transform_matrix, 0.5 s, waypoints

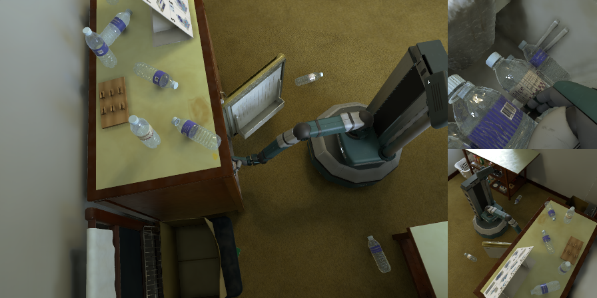R 839 107 291, 74 67 7, 68 -74 -1, 71, tips 17 4 124, 22 90 125, 5 91 125. Base. Camera 716 630 2001, 7 -36 -93, -99 11 -12
matrix: -0.044 0.675 0.736 0.839 -0.056 -0.737 0.673 0.107 0.997 -0.012 0.071 0.291; gripper: 0.071; thumb: 0.017 0.004 0.124; index: 0.022 0.090 0.125; middle: 0.005 0.091 0.125
base: 0.000 0.000 0.000

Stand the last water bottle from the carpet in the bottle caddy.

matrix: -0.044 0.675 0.736 0.841 -0.056 -0.737 0.673 0.105 0.997 -0.012 0.070 0.291; gripper: 0.072; thumb: 0.015 0.002 0.124; index: 0.021 0.090 0.125
